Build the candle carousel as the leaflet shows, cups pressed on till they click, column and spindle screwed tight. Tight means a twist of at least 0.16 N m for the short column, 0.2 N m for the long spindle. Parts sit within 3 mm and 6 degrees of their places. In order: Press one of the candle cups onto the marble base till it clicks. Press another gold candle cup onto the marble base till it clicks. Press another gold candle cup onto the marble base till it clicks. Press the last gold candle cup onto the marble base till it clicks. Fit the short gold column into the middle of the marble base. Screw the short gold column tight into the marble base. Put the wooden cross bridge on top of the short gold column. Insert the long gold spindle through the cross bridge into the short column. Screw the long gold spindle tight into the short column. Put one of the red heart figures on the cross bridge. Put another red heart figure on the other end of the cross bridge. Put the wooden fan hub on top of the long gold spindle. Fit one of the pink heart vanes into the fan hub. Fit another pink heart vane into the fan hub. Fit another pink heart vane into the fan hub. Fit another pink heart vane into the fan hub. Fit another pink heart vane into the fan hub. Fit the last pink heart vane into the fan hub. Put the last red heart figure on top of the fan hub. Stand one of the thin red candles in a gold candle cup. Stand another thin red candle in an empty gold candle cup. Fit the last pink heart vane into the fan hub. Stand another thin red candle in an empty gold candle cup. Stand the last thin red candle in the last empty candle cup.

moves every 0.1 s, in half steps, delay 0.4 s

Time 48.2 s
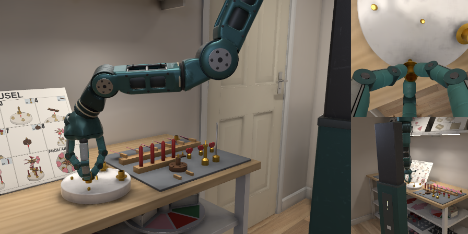C511 R445574436503600500596498470012t500488652i514508652m487508651e525502435

hold
hold
R500506500
R500512500
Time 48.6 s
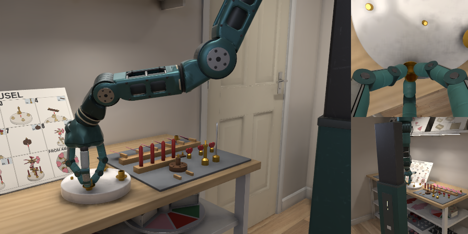C511 R445577436502600500596498470012t500488651i514508652m487508652e524502435

R500518500
R502522500
R502528500
R502530500
R502532500
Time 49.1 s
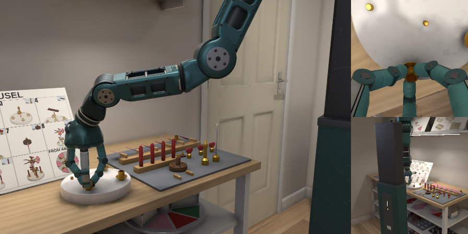C511 R445578436502600500596498470012t500488651i514508652m487508651e523501435

R502530500
R502522500
R502514500
R502506500
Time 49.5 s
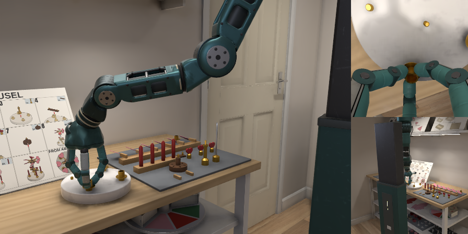C511 R445578436501600500596499470012t500489650i514508651m487508651e522501435

R502498500
R502496500
R502494500
hold
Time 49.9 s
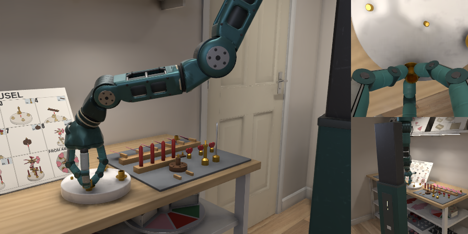C511 R445578436501600500595499470012t500489650i514508651m487508651e523501435

hold
Rt500506497i491495495m509495495
Rt500502499i497498499m503498499
Rt500499500i501500500m499500500
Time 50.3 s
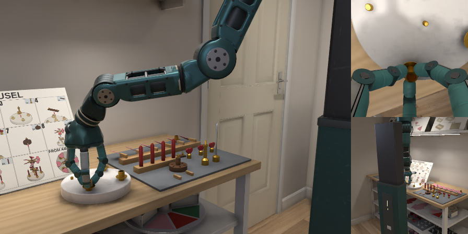C511 R445578436502600500595498470012t500488651i514508652m487508651e524502435

Rt500499500m499501500
R500498500t500498500i501501500m498501500
Rt500498500i502501500
Rt500493500i505503500m495503500
Rt500491500i506503500m494503500
hold
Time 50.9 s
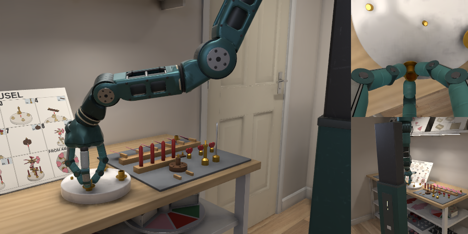C511 R445577436502600500596498470016t500486652i515509652m485509652e524502435

Rt500496501
Rt500498501m499501501
hold
R500496500
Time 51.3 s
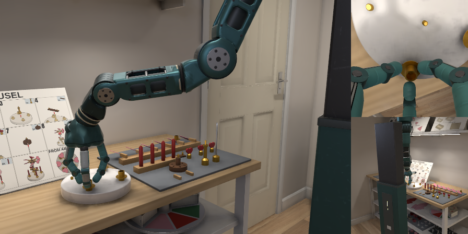C511 R445577436502600500595498470029t500478652i520512652m480511652e524502435

R500478500
R501458504498506500500
R508450517494526503500
R512452530487546506500
R517462541483562508500
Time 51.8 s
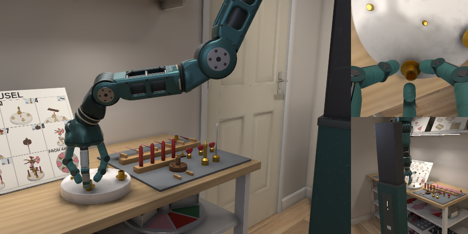C511 R445577436502600500595498470033t500475653i521512652m478513653e524502435

R518472545483568508500
R518480547483570508500
R518484547483570510500
R520486547481570509500
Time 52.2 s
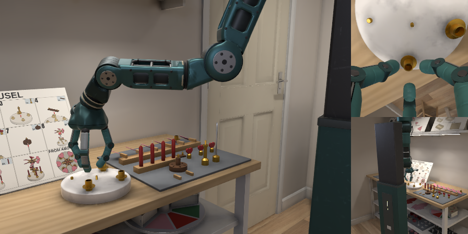C511 R446568439499600495589498454033t500475653i522512652m478513653e528503436

R522488547481570509500
R522488549483570510500
R521490551483570510500
R521490551481570509500
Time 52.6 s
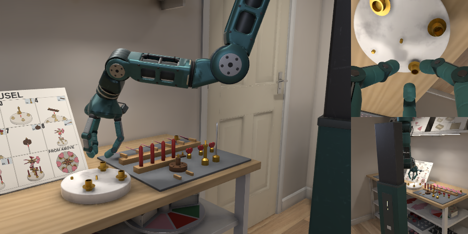C511 R449563448487598484556495417033t500475653i522512652m478513653e533505439

R522492549481568509500
R524492550481568509500
R523492552481570509500
R521492551480570511500
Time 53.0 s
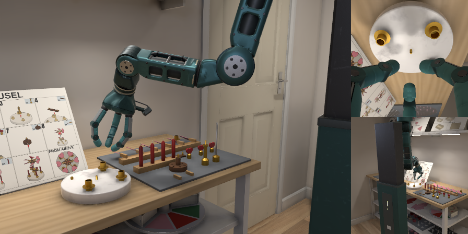C511 R454560460468593482503482402033t500475653i522512652m478513653e537506441

R521492551482570512500
R524494550481568509500
R523494552481568509500
R521492551480570511500
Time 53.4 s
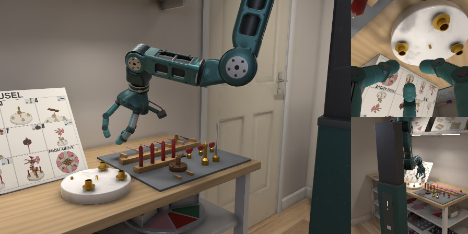C511 R458558471453588489457467416033t500475653i522512652m478513653e540506442

R521492551480570513500
R521492551480568513500
R523492552480568511500
R523492552480568511500
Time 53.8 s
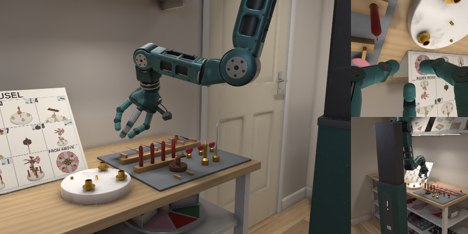C511 R463556482444583503426452452033t500475653i522512652m478513653e542506444

R520494547482566512500
R512496530489542509500
R504498513
hold
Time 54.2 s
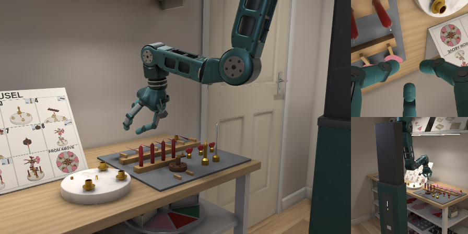C511 R467554492442579518419442494033t500475653i522512652m478513653e542506447

hold
R509498519491528505500
R519494541482556512500
R523492554480568513500
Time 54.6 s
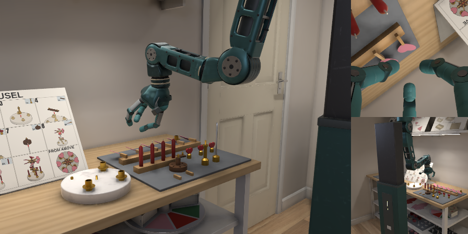C511 R470554499445578529425438524033t500475653i522512652m478513653e542506448

R521492555480568513500
R521492553480570515500
R521492551480570515500
R521490553482570514500
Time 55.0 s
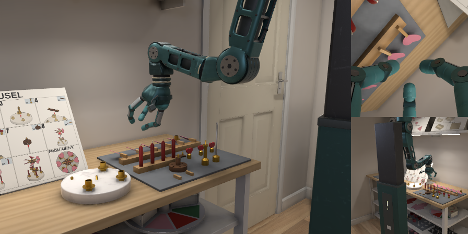C511 R471553503448578535434437542033t500475653i522512652m478513653e541506450

R523490554482568514500
R523492554482568516500
R523492556482570516500
R523492554482570516500
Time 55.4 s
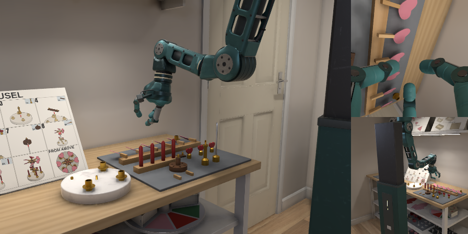C511 R477551516462579548477442578033t500475653i522512652m478513653e540505455

R521492553482570516500
R521492553482568516500
R523492556482568516500
R523490556482570516500
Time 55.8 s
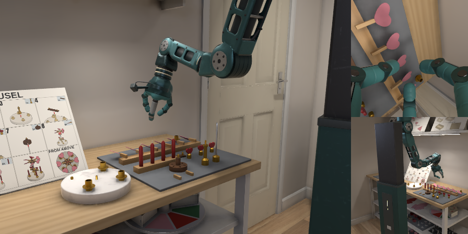C511 R482549528479583551525454585033t500475653i522512652m478513653e538503461

R523490556482570514500
R525490554482570514500
R525492554484570516500
R523492554484570516500
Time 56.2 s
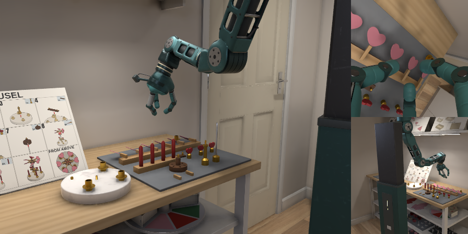C511 R487548539495589546569470566033t500475653i522512652m478513653e537500468

R523490556484568514500
R525490556484568514500
R525492554486570514500
R525492554486570516500
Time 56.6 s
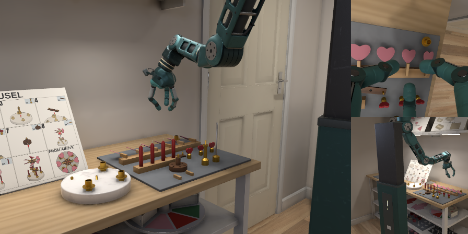C511 R492546551506594533596485526033t500475653i522512652m478513653e536496477

R525490552484570516500
R524492550484568514500
R522494547486564512500
R519494539490554511500
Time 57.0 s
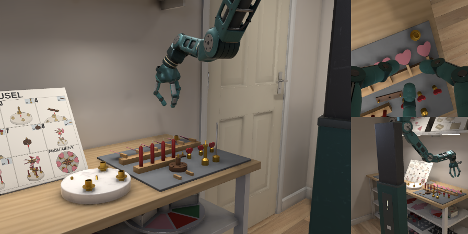C511 R497545562509598518597495477033t500475653i522512652m478513653e535490486

R514492530492544511500
R508496517495526505500
hold
hold
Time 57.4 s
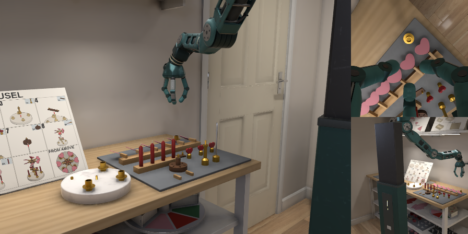C511 R501543571504600504579499438033t500475653i522512652m478513653e535481496

R498498500502498500500
hold
R500500500
hold
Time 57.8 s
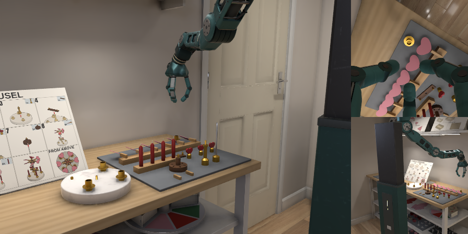C511 R503543575500600499564499423033t500475653i522512652m478513653e536477500

R500508498e500508500
R500520498e500520500
R500534500e500534500
R500546500e500542502
R500552502e500542502
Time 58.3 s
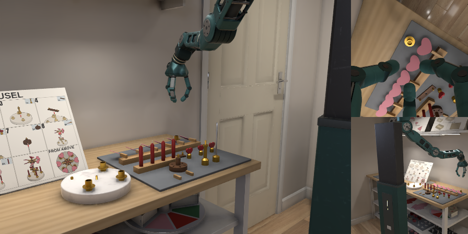C511 R503542575500600500565500424033t500475653i522512652m478513653e536478499

R500550502e500542502
R500548500e500544500
R500544498e500544500
R500540498e500542500
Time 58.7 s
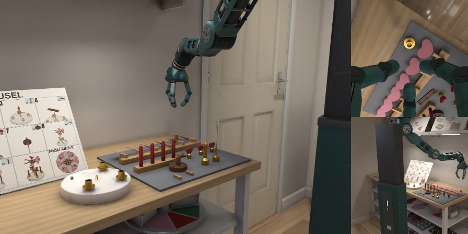C511 R503549575500600500565500424033t500475653i522512652m478513653e536484499

R500536500e500540500
R500538500e500540500
R500540500e500540500
R500540500e500540500
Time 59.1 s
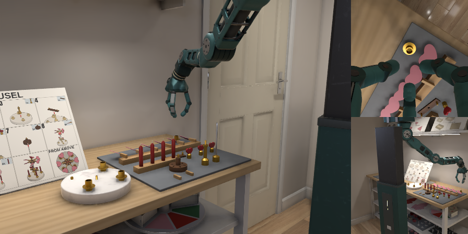C511 R503560575500600500565500424033t500475653i522512652m478513653e536493500

R500538500e500540500
R500536500e500542500
R500528500e500544498
Re500528498
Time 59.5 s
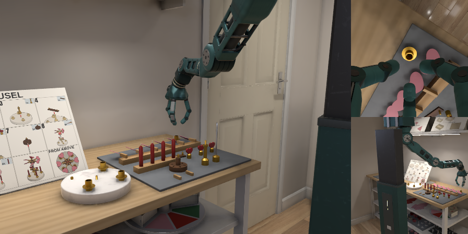C511 R503567575500600500565500424033t500475653i522512652m478513653e536501500

hold
hold
hold
hold
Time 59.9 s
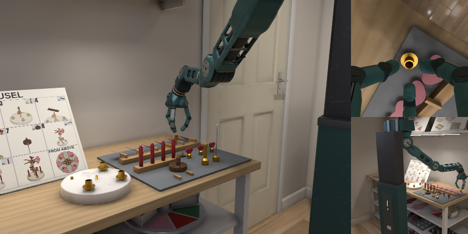C511 R503575575500600500565500424033t500475653i522512652m478513653e536510499

R498520500
R498538498
R498542498
R498534500
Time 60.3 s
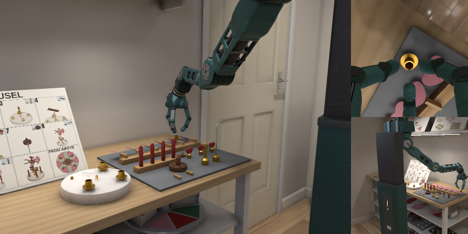C511 R503576575500600500565500424033t500475653i522512652m478513653e536511499

R500520500
R500508500
hold
hold
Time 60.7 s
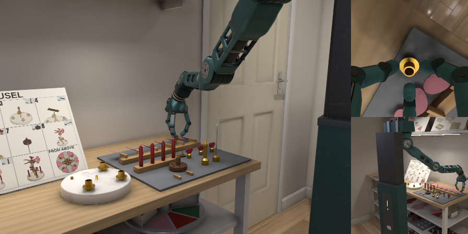C511 R503582575500600500565500424033t500475653i522512652m478513653e535510500

Rt500503500i498499500m503498500
Rt500505500i496498500m505497500
Rt500505500
Rt500505500i496498500m505497500
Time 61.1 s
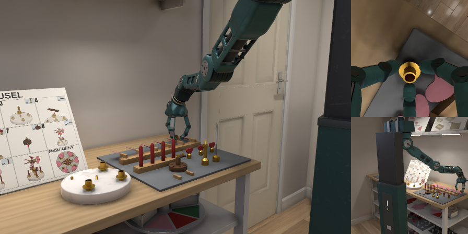C511 R503584575500600500565500424033t500475653i522512652m478513653e535509501

Rt500505500i496498500m505497500
Rt500505500i496498500m505497500
Rt500505500i495497500m501500499
Rt500505500i495497500
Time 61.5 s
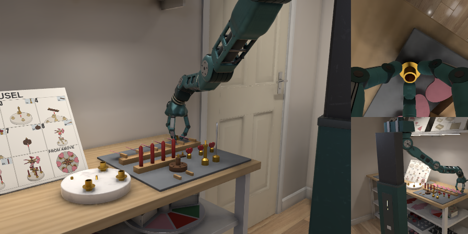C511 R503584575500600500565500424025t500479653i519511652m482510653e535509501

Rt500503499i496498498m505497498
Rt500506496i491495494m510494495
Rt500510494i486492491m515491492
Rt500511494i485491491m516491491
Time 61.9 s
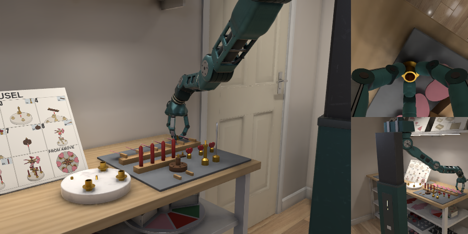C511 R503584575500600500565500424017t500485653i516509653m485509653e535509501

R500502500t500510495
R500492500
R500480500
R500470500
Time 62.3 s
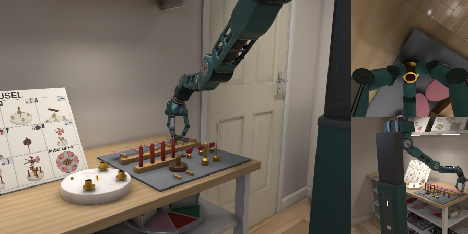C511 R503584575500600500565500424016t500486652i516509653m485508653e535509501

R500470498
R500480498
R500492500
hold
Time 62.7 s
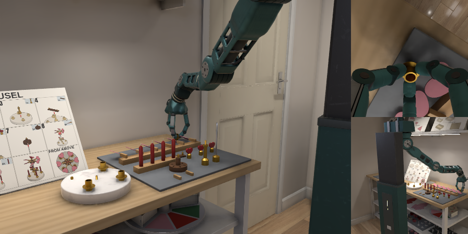C511 R503581575500600500565500424016t500486652i516509653m485508653e535510500

hold
R480492485504494503500
R456482468509486505500
R435476443513478506500
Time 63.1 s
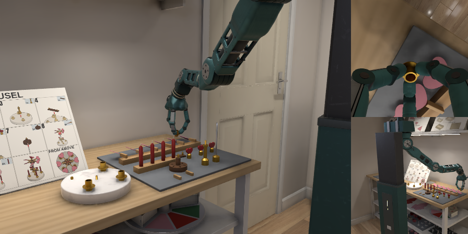C511 R503578575500600500565500424016t500486652i516509653m485508653e535511499

R425470427513472506500
R421474411510470503500
R422478403504468499500
R427482397501468496500
